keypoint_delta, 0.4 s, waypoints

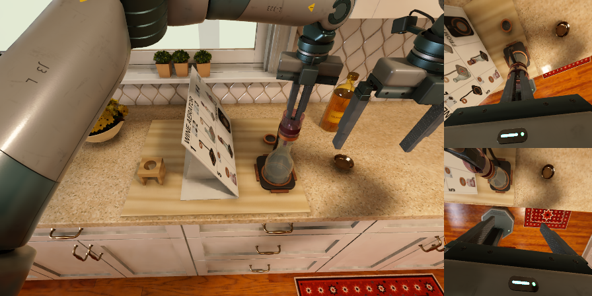R 310 302 306, 0 100 0, 100 0 -6, 128. L 191 353 452, 0 100 0, 97 0 -23, 12. Base. Camera 626, 0 72 69, 100 0 0

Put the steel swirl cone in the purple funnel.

R500500500499501499499501499 L500505500488500502510500497 B500500500
